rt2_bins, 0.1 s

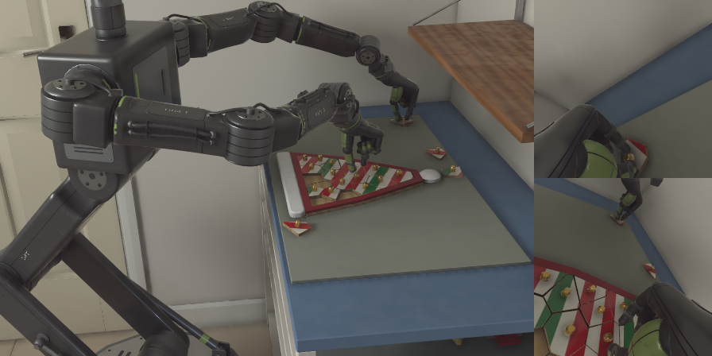R 488 227 62, 1 0 -100, 46 89 1, 15, tips 15 26 124, 15 67 126, 7 44 67, -10 40 60, -22 40 53. L 552 626 31, 0 -1 -100, -86 -51 0, 2, tips 15 -33 125, 16 -57 126, 7 -44 74, -10 -40 66, -21 -39 59. Base. Camera 713 -1231 757, -26 86 -44, 96 27 -4

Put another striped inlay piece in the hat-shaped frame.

0 128 123 130 128 128 127 221 128 128 128 128 128 128 128 128 130 128 128 128 128 128 130 128 128 128 128 128 128 255 128 126 127 128 130 127 128 128 128 128 128 128 128 128 128 128 128 128
